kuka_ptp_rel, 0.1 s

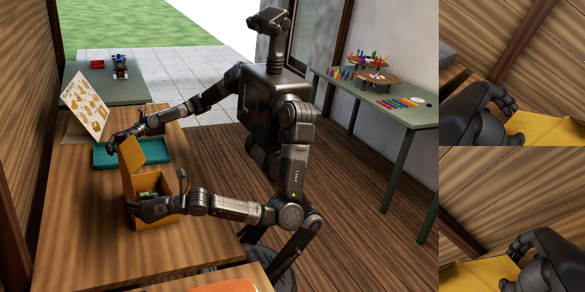R joints 26 44 -36 92 71 -17 56, 571 -180 980, 30 89 -33, 95 -32 0, 32, tips 15 23 124, 24 71 125, 6 70 125, -10 40 66, -21 39 60. L joints 11 25 -10 101 48 -34 58, 551 168 982, 40 -85 -34, -90 -43 0, 32, tips 15 -23 125, 24 -70 125, 7 -71 125, -10 -40 66, -21 -39 59. Torso joints 373. Base. Camera 656 1136 1728, -33 -81 -48, -94 35 5

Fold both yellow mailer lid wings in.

R: GRIP(27.0)
R: SET_thumb({thumb_x -0.3, thumb_y 5.5, thumb_z 0.4})
R: SET_index({index_x 0.0, index_y -3.6, index_z -0.1})
R: SET_middle({middle_x 0.0, middle_y -4.5, middle_z 0.2})
L: GRIP(26.8)
L: SET_thumb({thumb_x -0.1, thumb_y -6.2, thumb_z 0.0})
L: SET_index({index_x 0.0, index_y 5.0, index_z 0.0})
L: SET_middle({middle_x 0.0, middle_y 5.0, middle_z 0.0})
